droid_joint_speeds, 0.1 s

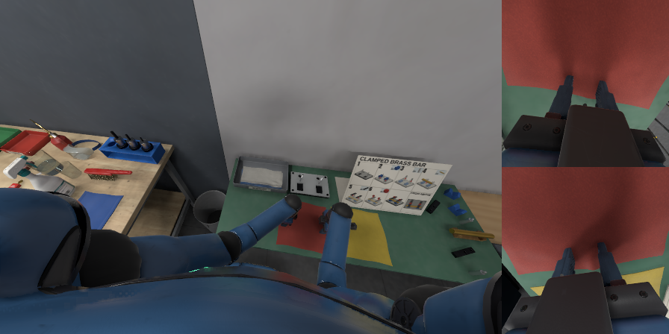R joints 17 -3 93 0 -90 -105, 400 -316 854, 0 0 -100, 100 -4 0, 39. L joints -46 20 64 0 -83 -47, 407 -119 854, 0 0 -100, -100 4 0, 38. Torso joints 815. Base. Head 9 54. Camera 101 11 1731, 58 9 -81, 15 -99 0

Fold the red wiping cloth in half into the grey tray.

[0.00, 0.00, 0.01, 0.00, 0.00, 0.00, 0.64, 0.00, 0.00, 0.01, 0.00, 0.00, 0.00, 0.64, 0.000, 0.000, 0.000, 0.00, 0.00, 0.00]
